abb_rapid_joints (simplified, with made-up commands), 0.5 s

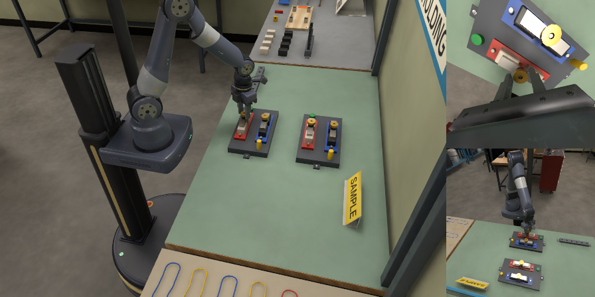R joints -35 32 104 0 44 165, 370 219 939, 0 0 -100, 77 -64 0, 37. Torso joints 546. Base. Camera 657 -912 1816, -24 70 -67, 96 27 -6
MoveAbsJ [-35.1,31.9,104.2,0.1,43.7,165.0], v10, fine, tool0;
g_MoveTo 37.0;
Set_torso [545.7];
Set_base [0.0,0.0,0.0];

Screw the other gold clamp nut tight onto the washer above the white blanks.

MoveAbsJ [-35.1,32.0,104.1,0.1,43.9,112.8], v10, fine, tool0;
Set_base [0.0,-0.1,0.0];
